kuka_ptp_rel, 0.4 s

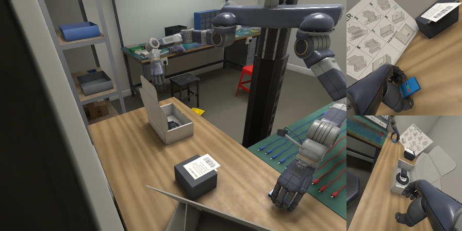R joints 99 84 -89 90 119 -75 -60, 369 -427 152, -5 6 -100, 67 74 0, 50, tips 15 14 124, 21 79 126, 4 80 125, -13 80 122, -27 81 110. L joints 55 52 -68 72 50 -59 -5, 599 321 24, 0 0 -100, -98 20 0, 58, tips 15 -10 124, 21 -84 125, 4 -83 125, -13 -83 122, -28 -86 109. Torso joints 541. Base. Camera 1132 356 637, -61 -58 -54, -65 76 -7

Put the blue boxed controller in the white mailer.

R: GRIP(51.1)
L: PTP_REL {A1 0.16, A2 -0.19, A3 -0.98, A4 -0.57, A5 0.16, A6 1.16, A7 -0.03}
L: GRIP(51.2)
L: SET_thumb({thumb_x 0.2, thumb_y -6.2, thumb_z 0.0})
L: SET_index({index_x 0.0, index_y 5.2, index_z 0.0})
L: SET_middle({middle_x 0.0, middle_y 4.2, middle_z 0.0})
L: SET_ring({ring_x 0.0, ring_y 4.2, ring_z 0.0})
L: SET_little({little_x -0.2, little_y 2.7, little_z 0.0})
